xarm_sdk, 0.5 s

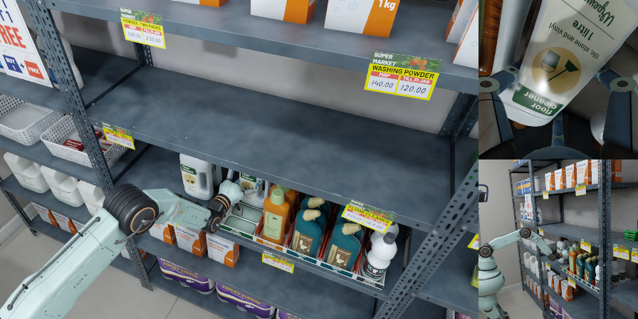R 792 -207 145, 99 -14 1, 14 99 0, 101, tips 0 -66 146, 49 27 147, -47 26 147. Base. Camera -35 -557 1071, 66 30 -69, 42 -91 0
arm.set_servo_cartesian([792.1, -206.6, 145.5, 26.9, 89.4, 19.0])
arm.set_gripper_position(607)
arm.move_thumb(0.0, -65.7, 145.9)
arm.move_index(49.0, 27.3, 146.8)
arm.move_middle(-47.5, 26.4, 147.5)
base.move(0.0, 0.0, 0.0)

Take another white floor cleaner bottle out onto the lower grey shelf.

arm.set_servo_cartesian([792.6, -207.9, 155.2, 21.1, 89.6, 13.2])
arm.set_gripper_position(515)
arm.move_thumb(0.0, -42.7, 146.6)
arm.move_index(36.9, 6.5, 144.6)
arm.move_middle(-34.7, 6.6, 145.3)
base.move(-0.1, -0.1, 0.0)
